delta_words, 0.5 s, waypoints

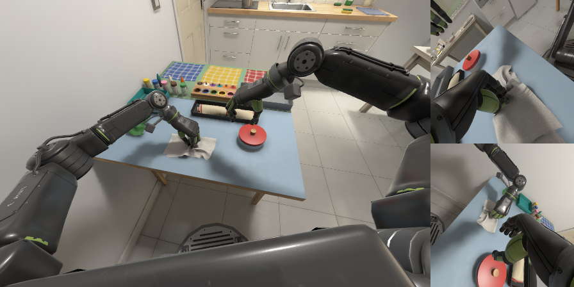R 91 329 353, 0 100 -1, -96 0 28, 48, tips 15 15 125, 21 78 125, 4 79 125, -12 78 122, -28 81 109. L -106 502 383, 1 100 -1, -98 1 22, 0, tips 17 -39 124, 21 -53 126, 3 -50 125, -12 -47 122, -28 -49 110. Base. Camera 518, 0 79 61, 100 0 0

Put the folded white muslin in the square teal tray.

R right 0 open 1t500500500i500500500m500501500r500500500l500500500 L left 1 up 16 near 1 tipaway 0t503463480i498522489m502510495r500500500l500500500
